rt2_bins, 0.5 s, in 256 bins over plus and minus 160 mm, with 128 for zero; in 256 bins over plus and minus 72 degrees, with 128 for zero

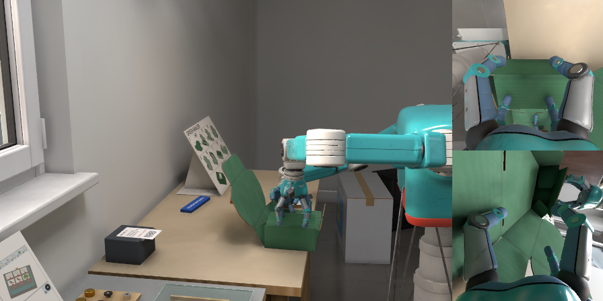R 507 -98 801, -3 96 -28, 57 25 78, 91, tips 0 -50 123, 55 0 123, 0 54 123, -55 0 123. L 444 133 849, 0 0 -100, 71 70 0, 90, tips 0 51 123, 52 0 123, 0 -52 124, -56 0 123. Base. Camera 280 1746 1410, 22 -95 -21, -98 -22 -1

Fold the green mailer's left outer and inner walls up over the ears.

0 116 129 133 128 100 136 40 128 125 127 128 128 128 128 128 128 129 128 128 128 128 128 128 128 128 73 128 128 128 128 128 128 128 129 128 131 128 127 128 128 128
